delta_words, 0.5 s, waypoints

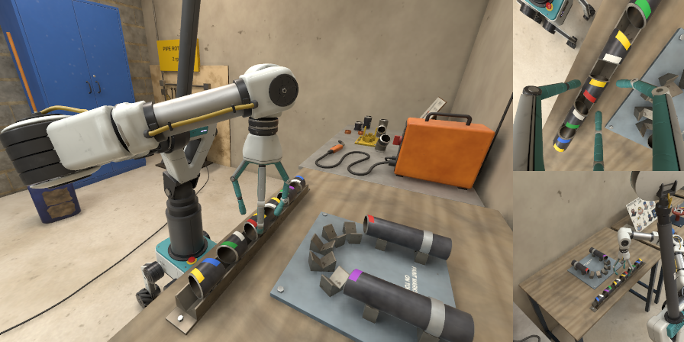R 15 315 461, 0 100 0, 86 0 -52, 80, tips 0 -47 199, 40 23 199, -40 23 199. Camera 392, 1 39 92, 100 -2 0

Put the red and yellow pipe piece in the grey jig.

R down 29 tipaway 0 close 20t500514500i491494500m507496500
